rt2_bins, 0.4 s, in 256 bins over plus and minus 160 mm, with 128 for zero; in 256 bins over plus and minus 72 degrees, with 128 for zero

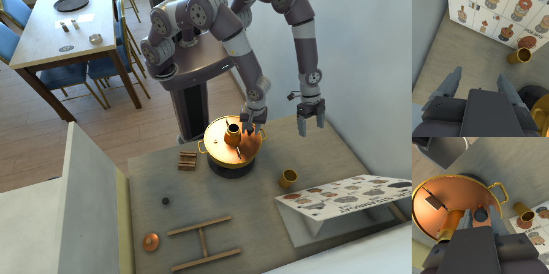R 453 -9 195, 2 0 -100, 66 75 1, 40. L 580 213 178, 50 -5 -87, -9 -100 0, 84. Base. Camera 795 -389 877, -50 26 -83, 52 85 -5

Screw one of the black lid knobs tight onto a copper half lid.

0 128 128 128 128 128 151 252 128 128 128 128 128 128 28 128 128 128
